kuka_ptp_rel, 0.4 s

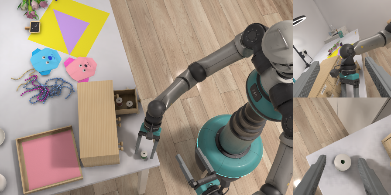R joints 41 7 -36 76 -138 74 -22, 526 46 38, 32 48 -82, 83 -55 0, 56. L joints 23 38 9 98 -61 86 -78, 408 164 299, 18 -98 -7, -91 -14 -39, 80. Torso joints 188. Camera 701 466 1544, -15 -40 -90, -96 28 4

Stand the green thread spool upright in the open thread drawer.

R: PTP_REL {A1 -0.09, A2 -0.03, A3 -0.09, A4 0.10, A5 -0.11, A6 -0.05, A7 0.11}
R: GRIP(16.0)
